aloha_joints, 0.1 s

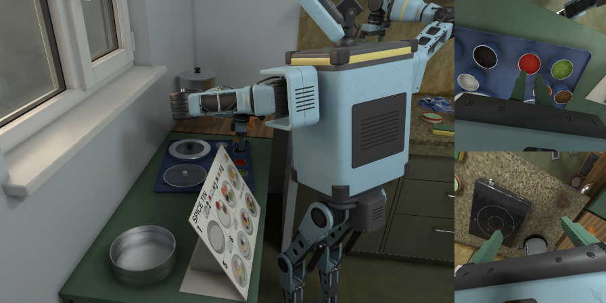R joints 13 117 11 98 118 -96 12, 354 -507 455, 0 0 -100, 0 100 0, 110. L joints 88 49 -98 124 -108 80 -46, 349 196 125, 0 0 -100, -84 54 1, 16. Torso joints 497. Base. Camera -797 912 832, 77 -43 -48, -49 -87 0
[1.538, 0.848, -1.707, 2.156, -1.889, 1.401, -0.797, 0.15, 0.220, 2.043, 0.192, 1.711, 2.068, -1.676, 0.216, 1.00, 0.497, 0.000, 0.000, 0.000]

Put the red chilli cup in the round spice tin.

[1.530, 0.848, -1.711, 2.152, -1.898, 1.394, -0.798, 0.15, 0.219, 2.043, 0.192, 1.712, 2.068, -1.676, 0.216, 1.00, 0.497, 0.000, 0.000, 0.000]
